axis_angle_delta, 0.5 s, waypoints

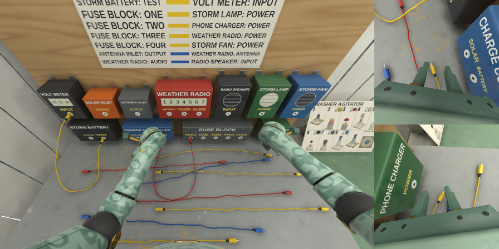R 518 -423 877, 26 -52 -81, -92 -39 -5, 38. L 492 230 877, 26 52 -81, 92 -38 5, 38. Base. Head 0 47. Camera 115 0 1477, 68 0 -74, 0 -100 0

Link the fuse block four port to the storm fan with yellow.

right position: 0.0 0.8 -5.2; rotation: -0.08 0.20 -0.98 13.8; gripper: 3.1
left position: 0.0 0.2 -4.5; rotation: 0.39 0.92 -0.09 2.5
